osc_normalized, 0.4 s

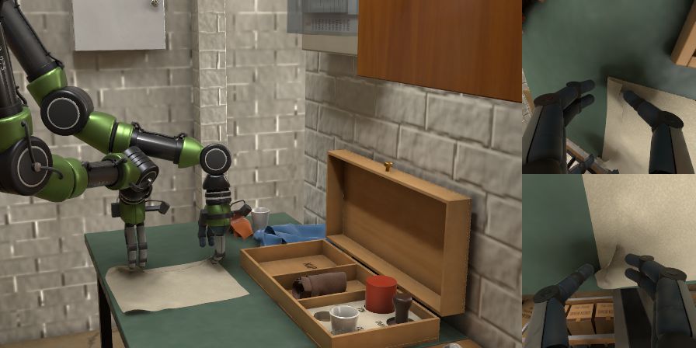R 371 109 42, -1 0 -100, 0 -100 0, 44, tips 0 -31 146, 12 31 147, -12 30 147. L 558 117 34, -2 47 -88, 3 -88 -47, 40, tips 0 29 146, 12 -28 147, -12 -28 146. Base. Camera 109 -1396 586, 35 91 -23, 93 -36 0

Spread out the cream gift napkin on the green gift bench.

[0.001, 0.002, -0.098, 0.000, 0.000, 0.000, 0.29, 0.000, 0.000, 0.000, 0.000, 0.000, 0.000, 0.000, 0.000, 0.000, -0.003, 0.079, -0.011, 0.000, 0.000, 0.000, 0.36, 0.000, 0.000, 0.000, 0.000, 0.000, 0.000, 0.000, 0.000, 0.000, 0.000, 0.000, 0.000]
